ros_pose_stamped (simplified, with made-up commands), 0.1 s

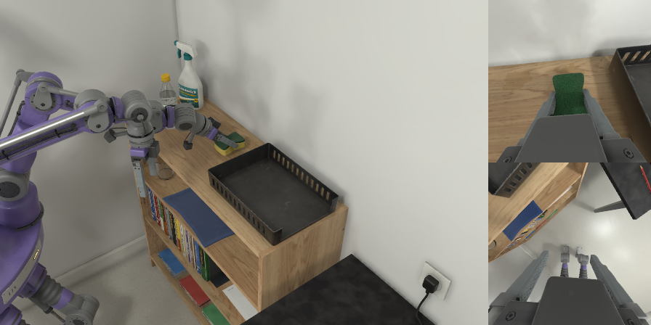R 436 85 459, 0 0 -100, 0 -100 0, 80. L 585 496 318, 50 50 -70, 71 -71 0, 48. Camera 863 -899 1351, -13 77 -62, 99 16 -1
right_pose: {position: {x: 0.4359, y: 0.0853, z: 0.4593}, orientation: {x: -1.000, y: 0.000, z: 0.000, w: 0.000}}
right_gripper: {position: 0.0800}
left_pose: {position: {x: 0.5851, y: 0.4960, z: 0.3177}, orientation: {x: -0.853, y: -0.354, z: -0.355, w: 0.148}}
left_gripper: {position: 0.0483}

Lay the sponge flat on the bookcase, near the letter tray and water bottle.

right_pose: {position: {x: 0.4358, y: 0.0852, z: 0.4594}, orientation: {x: -1.000, y: 0.000, z: 0.000, w: 0.000}}
left_pose: {position: {x: 0.5351, y: 0.4799, z: 0.3188}, orientation: {x: -0.853, y: -0.355, z: -0.353, w: 0.147}}
left_gripper: {position: 0.0460}
